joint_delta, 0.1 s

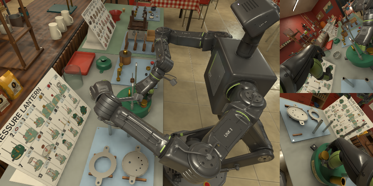R joints 82 22 -87 118 49 -75 63, 412 48 91, 2 1 -100, 81 58 2, 19, tips 14 23 124, 15 70 125, 7 45 70, -10 41 62, -21 40 56. L joints 92 53 -79 80 129 -59 -47, 563 191 246, 14 -34 -93, -37 85 -37, 28, tips 16 -17 107, 16 -76 108, 6 -44 74, -10 -40 66, -21 -39 59. Torso joints 344. Base. Camera 408 705 808, 3 -71 -71, -99 -9 5

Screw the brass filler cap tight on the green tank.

R501499500500501499501506t499496500i502504500m500500500r500500500l500500500 L500500500499500500500501t500500500m500500499l499500500
